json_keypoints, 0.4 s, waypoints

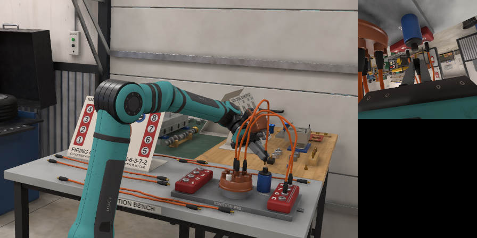R 634 -340 150, -30 -79 -54, 93 -36 0, 14. Base. Camera -795 -722 539, 87 45 -18, 46 -88 5
{"arm": {"points": [670.8, -245.3, 214.4, 618.1, -333.6, 150.2, 650.3, -346.0, 150.1]}, "base": [0.0, 0.0, 0.000]}

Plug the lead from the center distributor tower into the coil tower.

{"arm": {"points": [669.4, -247.2, 213.0, 623.4, -338.5, 149.4, 642.5, -345.8, 149.3]}, "base": [0.0, -0.1, 0.000]}
